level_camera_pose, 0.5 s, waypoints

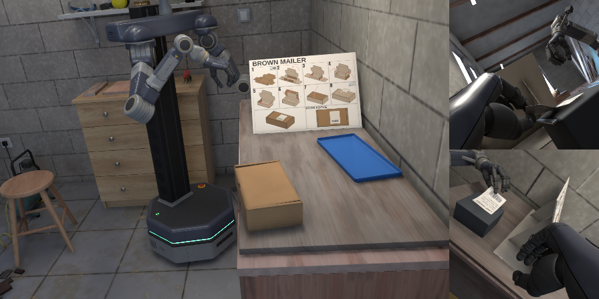R -33 370 1482, 15 98 14, 97 -17 15, 15, tips 15 32 124, 21 62 126, 4 62 125, -13 63 122, -28 65 109. L 229 454 1675, -42 50 -76, 24 87 44, 8, tips 20 -42 123, 21 -54 124, 4 -75 125, -13 -75 122, -28 -77 109. Base. Camera 1390, -4 41 91, 100 9 0
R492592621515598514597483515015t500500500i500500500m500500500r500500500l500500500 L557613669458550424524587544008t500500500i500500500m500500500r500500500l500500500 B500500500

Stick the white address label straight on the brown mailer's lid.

R492592621515598513597483515015 L553599670468550420518586547000t502486494i499509496m500501500
